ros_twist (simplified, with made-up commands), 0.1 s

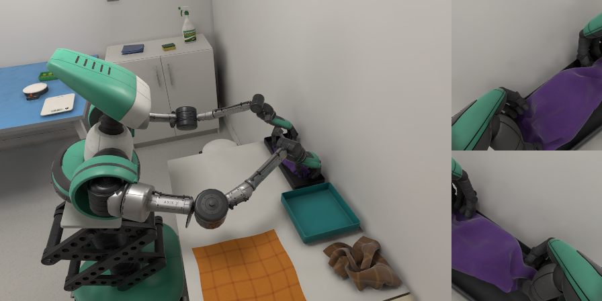R 778 -113 25, 0 15 -99, 99 12 2, 13, tips 15 34 124, 21 61 125, 4 64 125, -13 58 122, -28 59 109. L 770 65 33, 1 -14 -99, -99 10 -3, 59, tips 16 -9 124, 21 -84 126, 4 -84 125, -13 -83 122, -28 -83 109. Base. Camera 331 -846 802, 15 77 -63, 97 -24 -5

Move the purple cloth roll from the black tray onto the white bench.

right_twist: {linear: {x: 0.000, y: 0.000, z: 0.000}, angular: {x: 0.00, y: 0.00, z: 0.00}}
right_gripper: {position: 0.000}
right_thumb: {thumb_x: 0.000, thumb_y: 0.000, thumb_z: 0.000}
right_index: {index_x: 0.000, index_y: 0.000, index_z: 0.000}
right_middle: {middle_x: 0.000, middle_y: 0.000, middle_z: 0.000}
right_ring: {ring_x: 0.000, ring_y: 0.000, ring_z: 0.000}
right_little: {little_x: 0.000, little_y: 0.000, little_z: 0.000}
left_twist: {linear: {x: 0.000, y: 0.000, z: 0.000}, angular: {x: 0.00, y: -0.05, z: 0.04}}
left_gripper: {position: 0.060}
left_thumb: {thumb_x: 0.000, thumb_y: 0.000, thumb_z: 0.000}
left_index: {index_x: 0.000, index_y: 0.000, index_z: 0.000}
left_middle: {middle_x: 0.000, middle_y: 0.000, middle_z: 0.000}
left_ring: {ring_x: 0.000, ring_y: 0.000, ring_z: 0.000}
left_little: {little_x: -0.001, little_y: -0.010, little_z: -0.001}
cmd_vel: {linear: {x: 0.000, y: 0.000}, angular: {z: 0.00}}
